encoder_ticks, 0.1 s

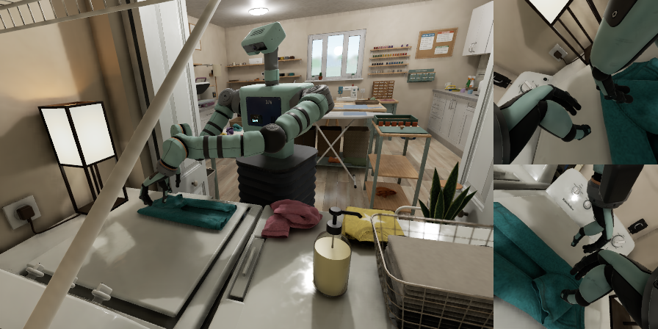R joints 38 16 -22 103 54 -113 61, 519 -96 97, 0 0 -100, 97 24 0, 30, tips 13 18 104, 18 60 105, 3 60 105. L joints 75 15 -58 54 80 -64 25, 610 -52 97, 0 0 -100, -74 67 0, 30, tips 13 -18 104, 18 -61 105, 4 -60 105. Torso joints 341. Base. Camera 936 643 470, -70 -62 -35, -65 76 -6
2485,2228,1802,3220,2666,763,2737,30,13,18,104,18,60,105,3,60,105,2904,2222,1390,2660,2959,1323,2337,30,13,-18,104,18,-61,105,4,-60,105,341,0,0,2048

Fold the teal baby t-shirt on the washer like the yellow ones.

2485,2227,1801,3221,2665,762,2738,30,13,18,104,18,61,105,3,60,105,2903,2223,1390,2662,2958,1323,2338,30,13,-18,104,18,-61,105,4,-61,105,341,3,-6,1992
